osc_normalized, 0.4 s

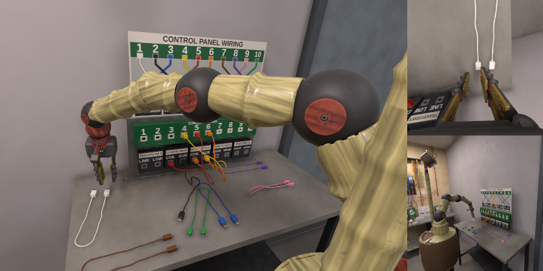R 686 476 90, 22 -3 -98, 10 99 0, 29. Base. Camera -116 371 612, 87 -28 -40, -27 -96 8

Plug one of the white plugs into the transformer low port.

[-0.012, 0.060, -0.113, -0.004, -0.004, -0.005, 0.56, 0.000, 0.000, 0.000]
